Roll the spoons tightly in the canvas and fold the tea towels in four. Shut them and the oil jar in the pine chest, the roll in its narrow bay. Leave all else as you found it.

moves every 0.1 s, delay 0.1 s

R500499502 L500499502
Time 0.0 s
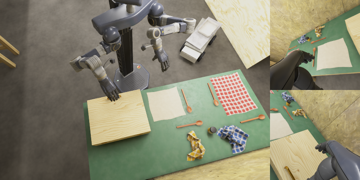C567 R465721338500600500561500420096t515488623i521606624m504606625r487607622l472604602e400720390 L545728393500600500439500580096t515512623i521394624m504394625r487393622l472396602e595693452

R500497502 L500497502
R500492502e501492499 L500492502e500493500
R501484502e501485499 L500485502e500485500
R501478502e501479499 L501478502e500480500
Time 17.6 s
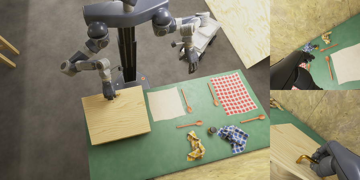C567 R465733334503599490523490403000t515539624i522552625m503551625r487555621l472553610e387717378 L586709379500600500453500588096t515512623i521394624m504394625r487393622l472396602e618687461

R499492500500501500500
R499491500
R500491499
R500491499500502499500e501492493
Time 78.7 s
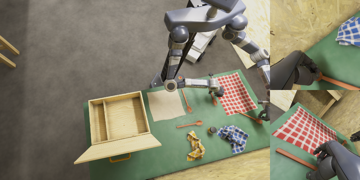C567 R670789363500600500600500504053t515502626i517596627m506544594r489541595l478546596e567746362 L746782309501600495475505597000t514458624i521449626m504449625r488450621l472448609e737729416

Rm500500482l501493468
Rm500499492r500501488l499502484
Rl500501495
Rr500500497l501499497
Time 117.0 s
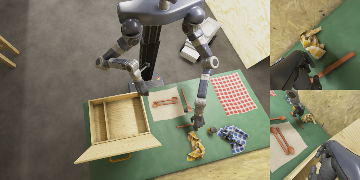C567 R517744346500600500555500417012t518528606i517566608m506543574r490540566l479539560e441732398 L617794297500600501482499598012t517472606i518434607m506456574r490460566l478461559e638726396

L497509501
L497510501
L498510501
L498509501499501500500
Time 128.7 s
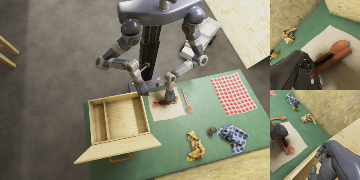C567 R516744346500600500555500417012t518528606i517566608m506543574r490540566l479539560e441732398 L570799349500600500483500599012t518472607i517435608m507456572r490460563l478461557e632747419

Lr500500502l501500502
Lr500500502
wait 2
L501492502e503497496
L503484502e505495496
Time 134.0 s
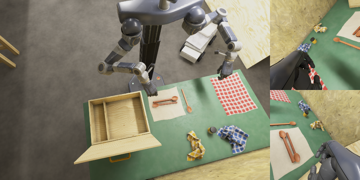C567 R534748346500600500571500430012t518528606i517566608m506543574r490540566l479539560e449732385 L662749382500600500511500599011t518472607i517435608m507457574r490460566l479461559e660700485

R534507501500488500500e516496475
R534507501500488499500e519497477
R534508501500488499500
R533508501500488500500
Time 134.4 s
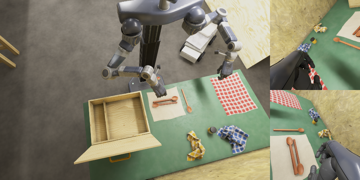C567 R548751347500600500582501442012t518528606i517566608m506543574r490540566l479539560e455730376 L662749382500600500511500599011t518472607i517435608m507457574r490460566l479461559e660700485

R533508501499488500500
R533509501499488499500
R532510501500488499500
R532511501500488499500e522496486
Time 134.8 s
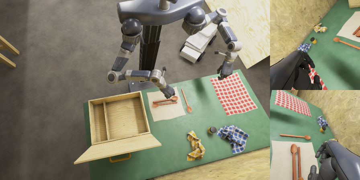C567 R563755347499600500591501459012t518528606i517566608m506543574r490540566l479539560e465730368 L662749382500600500511500599011t518472607i517435608m507457574r490460566l479461559e660700485

R532512501500488499500e523495486
R531513501500489499500
R531513501500489499500
R531513501499488500500
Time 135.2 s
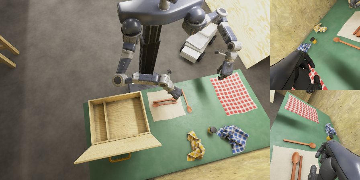C567 R579761347500600501597501478012t518528606i517566608m506543574r490540566l479539560e478728361 L662749382500600500511500599011t518472607i517435608m507457574r490460566l479461559e660700485

R531513501499488500500
R531512501500488499500
R532512501500489499500
R531513501500489499500e531493494
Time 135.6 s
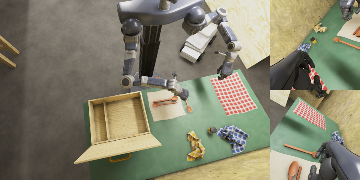C567 R594767347499600500600501495012t518528606i517566608m506543574r490540566l479539560e492726358 L662749382500600500511500599011t518472607i517435608m507457574r490460566l479461559e660700485

R530514501500488499500
R528516501500488499500
R525518501499489499500
R519522501499492500500
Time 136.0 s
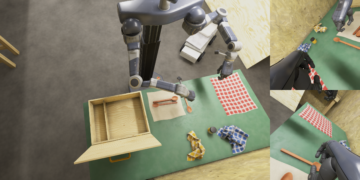C567 R606775347500600500599500513012t518528606i517566608m506543574r490540566l479539560e505724357 L663749382500600500511500599011t518472607i517435608m507457574r490460566l479461559e660700485

R515526502500495500500
R511530503500497499500
R508531503500497499500
R505525502
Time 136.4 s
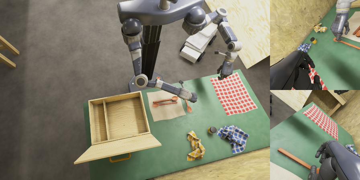C567 R612787348500600500598500520012t518528606i517566608m506543574r490540566l479539560e514728361 L662749382500600500511500599011t518472607i517435608m507457574r490460566l479461559e660700485

R503518502499498500500
R501509501
hold
hold
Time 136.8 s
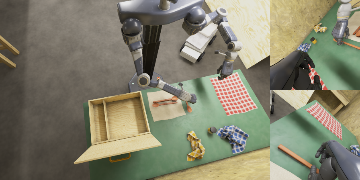C567 R613793348499600500598501521012t518528606i517566608m506543574r490540566l479539560e516729363 L662749382500600500511500599011t518472607i517435608m507457574r490460566l479461559e660700485

R498499501
hold
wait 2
R498498501
hold
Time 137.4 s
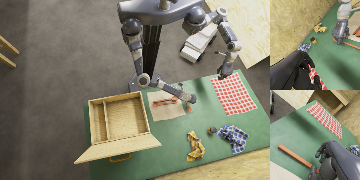C567 R613793348499600500598501521012t518528606i517566608m506543574r490540566l479539560e516729363 L662749382500600500511500599011t518472607i517435608m507457574r490460566l479461559e660700485

hold
hold
R499502500
R499505500
R499508501
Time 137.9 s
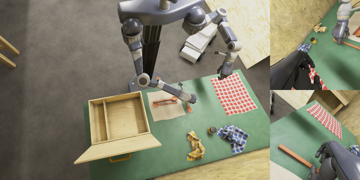C567 R613793348499600500598501521012t518528606i517566608m506543574r490540566l479539560e516729363 L662749382500600500511500599011t518472607i517435608m507457574r490460566l479461559e660700485

R499509501e504501502
R498510501500500499500e503501501
R498511500500500499500
R498511500
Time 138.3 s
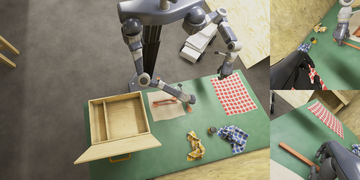C567 R613798348500600500598500521012t518528606i517566608m506543574r490540566l479539560e517730364 L662749382500600500511500599011t518472607i517435608m507457574r490460566l479461559e660700485

R499510500
R499508500
R499505501
R498502501
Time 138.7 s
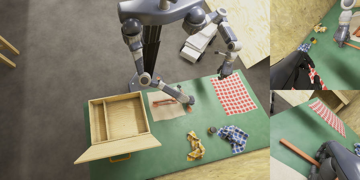C567 R613802347500600500598500521012t518528606i517566608m506543574r490540566l479539560e518731366 L662749382500600500511500599011t518472607i517435608m507457574r490460566l479461559e660700485

hold
hold
hold
R499500501
hold
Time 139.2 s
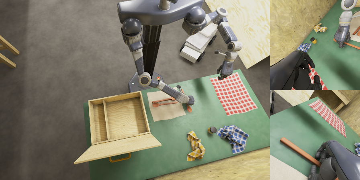C567 R613802347500600500598500521012t518528606i517566608m506543574r490540566l479539560e518731366 L662749382500600500511500599011t518472607i517435608m507457574r490460566l479461559e660700485

R499501501
hold
R499501501
hold
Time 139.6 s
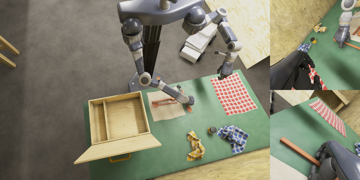C567 R613803347500600500598500521012t518528606i518566607m506543574r490540566l479539560e519732366 L662749382500600500511500599011t518472607i517435608m507457574r490460566l479461559e660700485

R498501501i500501501
hold
Rt499499500
hold
hold
Rt500505501i500496501
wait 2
R498501500i501495500
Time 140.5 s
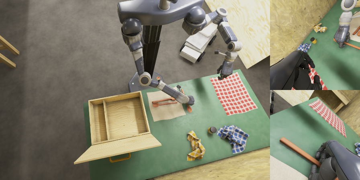C567 R613803347500600500598500521007t517531607i518563608m506543574r490540566l479539560e518732366 L662749382500600500511500599011t518472607i517435608m507457574r490460566l479461559e660700485

Ri501495500
Rt500502499
Rt500503500i500495501
R498500501t500499500i499500500
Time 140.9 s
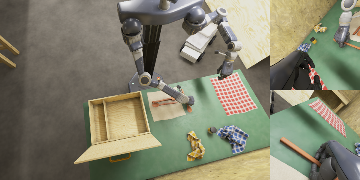C567 R613803347500600500598500521003t517532607i519559608m506543574r490540566l479539560e519731366 L662749382500600500511500599011t518472607i517435608m507457574r490460566l479461559e660700485

R498501501t501501499i500498499m500500499r500500499l500500499
Rt501503498i501497498m500500497r500500497l500500497
Rt501504498l501500497
R498500501i501496499m500500497r500500497
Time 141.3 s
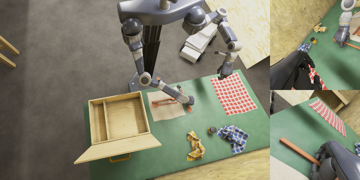C567 R613803347500600500598500521002t518533606i519558607m506543572r490540564l479539558e519732366 L662749382500600500511500599011t518472607i517435608m507457574r490460566l479461559e660700485

Rt500503499m500500497r500500497l501501497
Rm500500497
R498501501m500500497r500500497
Rm500500497r500501497l500501498
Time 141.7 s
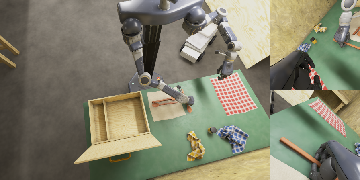C567 R613803347500600500598500521002t518534606i519558607m506543569r490540561l479540555e518732366 L662749382500600500511500599011t518472607i517435608m507457574r490460566l479461559e660700485

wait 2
Rm500501498r500501499l500501499
hold
R498500501
hold
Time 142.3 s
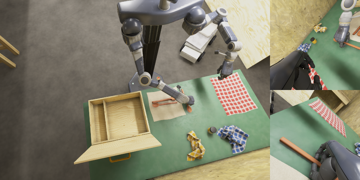C567 R613803347500600500598500521002t518534606i519558607m506544564r490542558l479541552e518732366 L662749382500600500511500599011t518472607i517435608m507457574r490460566l479461559e660700485

hold
R499501501
hold
hold
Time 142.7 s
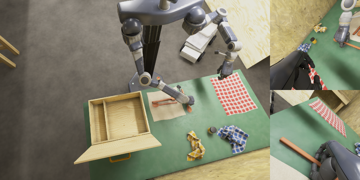C567 R613803347500600500598500521002t518534606i519558607m506544564r490542558l479541552e519732366 L662749382500600500511500599011t518472607i517435608m507457574r490460566l479461559e660700485

R499499501
R498497501
R498495501
R499493501
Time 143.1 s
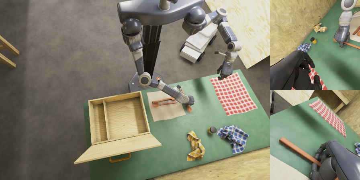C567 R613802347500600500598500521002t518534606i519558608m506544564r490542558l479541552e518732366 L663749382500600500511500599011t518472607i517435608m507457574r490460566l479461559e660700485

R499491500
R499491500
R499492501
R499493501
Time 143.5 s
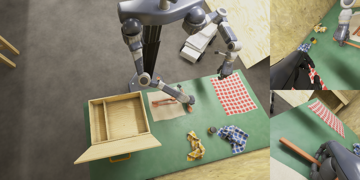C567 R613799347500600500598500521002t518534606i519558608m506544564r490542558l479541552e517731365 L662749382500600500511500599011t518472607i517435608m507457574r490460566l479461559e660700485

R499493501
R499495501
hold
hold
